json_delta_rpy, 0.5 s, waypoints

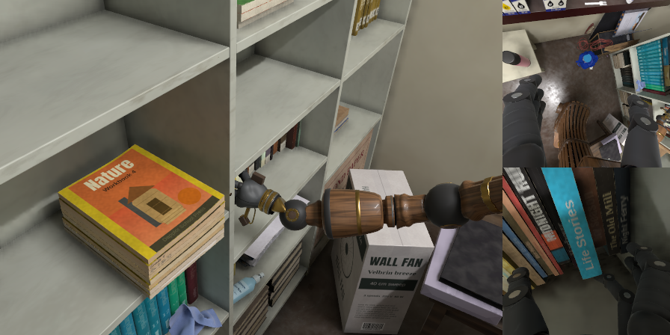R 659 -728 154, 75 -65 13, 62 76 21, 126, tips 0 -95 133, 23 68 146, 0 68 146, -23 16 146. L 418 377 491, 39 -12 -91, 39 -87 29, 126, tips 0 76 145, 23 -74 147, 0 -74 147, -23 -74 147. Camera 764 151 861, -18 -77 -61, -98 20 3

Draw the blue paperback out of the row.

{"right": {"position": {"x": -4.8, "y": -2.2, "z": -6.8}, "rotation": {"roll": 0.4, "pitch": 0.6, "yaw": -0.1}, "thumb": {"thumb_x": 0.0, "thumb_y": 1.0, "thumb_z": -0.3}, "index": {"index_x": 0.0, "index_y": -0.3, "index_z": 0.1}, "middle": {"middle_x": 0.0, "middle_y": -0.3, "middle_z": 0.1}, "ring": {"ring_x": 0.0, "ring_y": 1.1, "ring_z": -0.9}}, "left": {"position": {"x": 0.4, "y": -2.1, "z": 0.0}, "rotation": {"roll": 0.1, "pitch": 0.1, "yaw": -0.1}}}
